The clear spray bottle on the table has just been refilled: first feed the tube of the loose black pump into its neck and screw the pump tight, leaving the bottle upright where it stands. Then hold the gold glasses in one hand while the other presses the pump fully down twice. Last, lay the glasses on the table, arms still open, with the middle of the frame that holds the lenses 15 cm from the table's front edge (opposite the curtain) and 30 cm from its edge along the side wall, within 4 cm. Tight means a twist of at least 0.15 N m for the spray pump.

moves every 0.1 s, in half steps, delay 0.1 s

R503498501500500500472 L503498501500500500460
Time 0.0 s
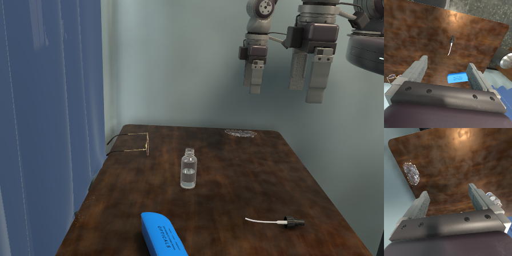C520 R549555495501600500502500400093e586440504 L557537405500600500502500400093e597423413

R494504487492518497500 L503504503508482499460
R483510468479544492500 L506512504522454495465
R473516455471562489500 L506520504530436493500
R468516449468568488500 L504520505532430494500
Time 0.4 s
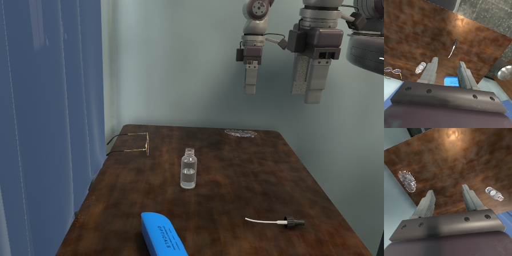C520 R545558490504599487475489404066e582444505 L557540406501599513530512405044e595426409

R467514447466568489500 L505518506532430494500
R470514448465566490500 L506518504531430495500
R468514449462566489500 L503518503531430497500
R465514448460566489500 L502518504531430497500
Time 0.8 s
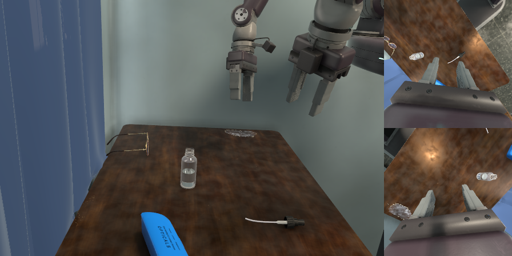C520 R538561478501592462432473432066e577451507 L558545406492594534573529438044e594430401

R464514448458564490500 L499518503530430498500
R461514447456564491500 L498518501530428498500
R459512448456564491500 L499518498528428498500
R458512446455562492500 L500518496528428498500
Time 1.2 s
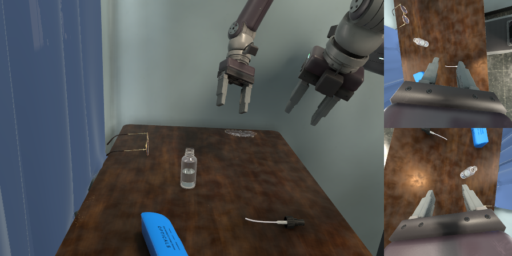C520 R528565465482576438407467487066e576461507 L558550406470584545594534498044e596435394

R458512446453560493500 L499520494528428498500
R454514446452560491500 L497520493528428498500
R455514448450560492500 L499522492526428499500
R454514446448560493500 L500524491525426497500
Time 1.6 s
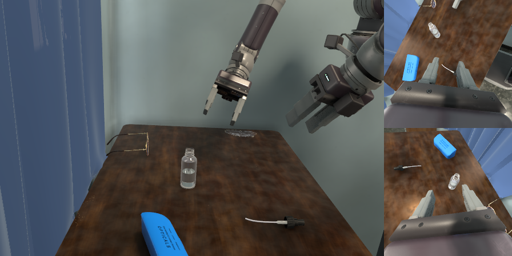C520 R518568453456554428410478538066e576474503 L558555405449576539580527553044e598441390

R453512449448556493500 L501524488525428497500
R453514449448554493500 L502526486524428496500
R466510463460542494500 L504528485522426495500
R487504486 L507530486521426493500
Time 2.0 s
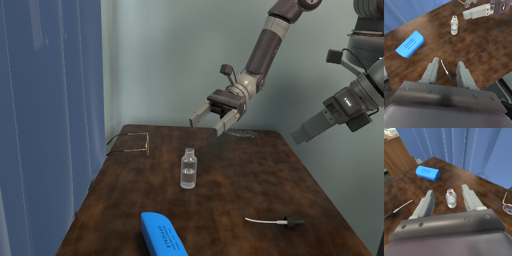C520 R510571444436535432427500569066e577489495 L558561402435573520542512590044e598448391

R499498498494506501500 L511534486520426491500
L511538486517426490500
L508528490512446492500
Re518510505 L505512498505474498500
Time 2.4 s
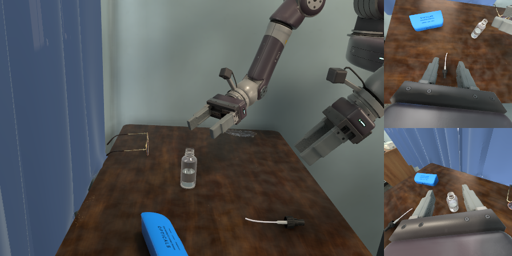C520 R510571444435534432428500570066e578490494 L560568399435576500501501600044e593454397

L503500501502494499500
hold
hold
hold
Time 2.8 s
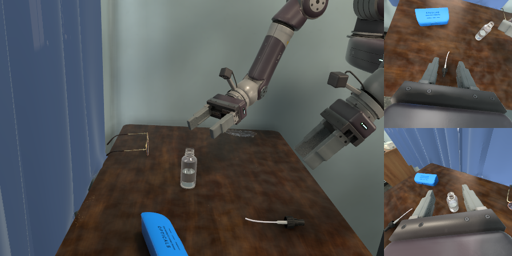C520 R510571444435534432428500570066e580491495 L560568399436577499498500600044e593454398

hold
hold
R503496503 L502496504
hold
